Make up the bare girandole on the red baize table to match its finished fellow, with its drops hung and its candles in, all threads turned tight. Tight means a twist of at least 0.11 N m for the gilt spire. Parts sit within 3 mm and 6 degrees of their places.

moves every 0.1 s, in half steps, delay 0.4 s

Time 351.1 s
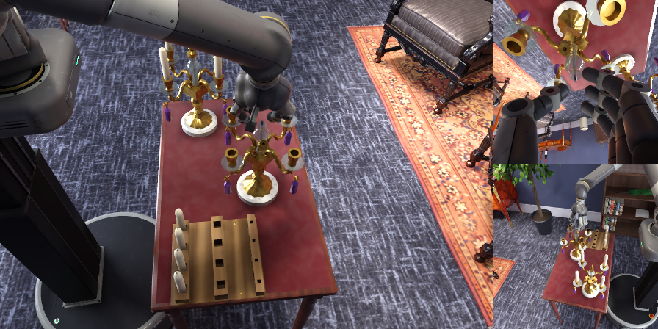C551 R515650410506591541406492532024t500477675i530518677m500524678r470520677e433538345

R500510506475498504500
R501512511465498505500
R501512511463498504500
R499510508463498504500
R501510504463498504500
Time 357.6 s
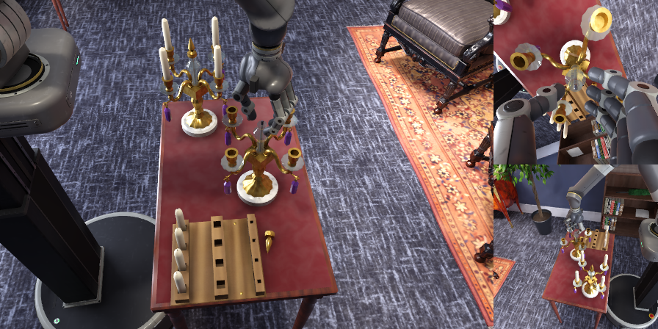C551 R515654412501600500594499466032t500471676i530527678m500527678r470527678e442518401

R500500500500398500500
R500500500500400500500
R500500500500398500500
R500500500500398500500
R500500500500400500500
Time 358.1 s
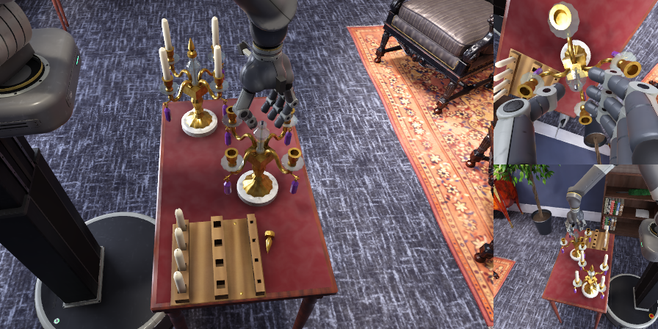C551 R515654412500600500580500560032t500471676i530527678m500527678r470527678e443520392

R500500500500400500500
R500500500500398500500
R500500500500398500500e502516465
R500500500500398500500
R498500499500400500500
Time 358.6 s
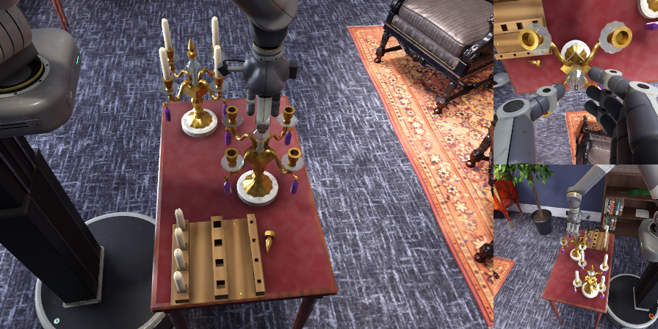C551 R516654412500600500495500600032t500471676i530527678m500527678r470527678e444523384

R500500500500398500500
R500500500500406500500t500505500i500495500m500494500r500495500
R500500500500426500500m500490500
R500500500500450500500i500495500m500495500r500495500
R499500502500476500500t500505500i500495500m500495500r500495500
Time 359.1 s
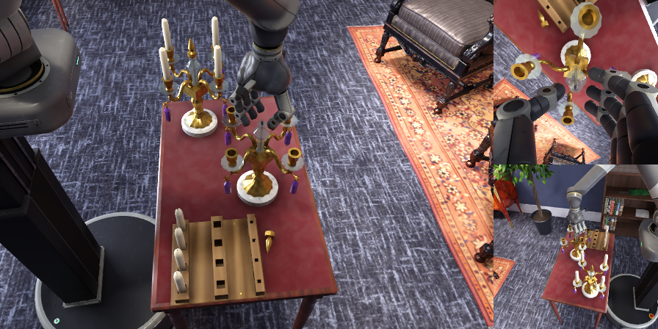C551 R515654412500600500419500559032t500471676i530527678m500527678r470527678e444527375

Rt500505500i500495500m500497500r500495500
hold
Rt500502499i500498499r500498499
R500500500500516500500t500500501i500499500r500499500
R500500500500556500500t500503499i500498499m500499499r500498499
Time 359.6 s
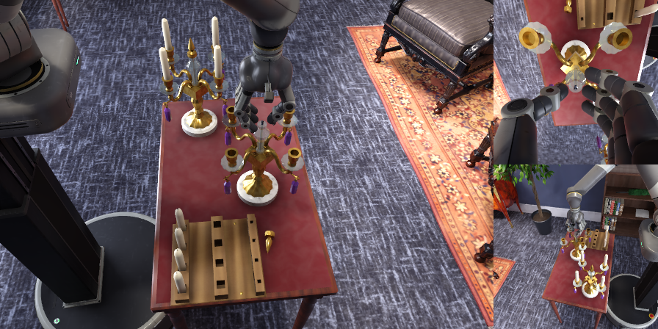C551 R515654412500600500400500502019t500477676i530521678m500519678r470521678e445529371

R500500500500588500500t500499500i500501500m500499500r500501500e498488518
R500500500500600500500t500503499i500499500m500498500r500499500
R500500500500604500500t500505499i500498500m500498500r500498500
R500500500500606500500
R500500500500604500500t500499501i500500501m500502501r500500501
